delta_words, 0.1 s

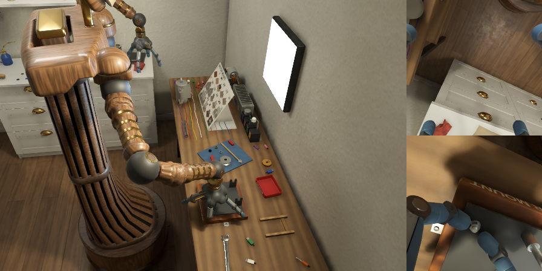R 76 1297 982, 1 100 0, 25 0 97, 22, tips 0 -21 163, 146 0 158, 0 21 163, -146 0 158. L -370 1039 1979, 0 100 0, -17 0 -99, 195, tips 0 110 179, 110 0 179, 0 -110 179, -110 0 179. Base. Camera 2166, 2 64 77, 100 -2 0

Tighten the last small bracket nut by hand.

R right 0 ccw 8 open 1t500500500i500500501m500500500r501500501 L right 0 B500500500
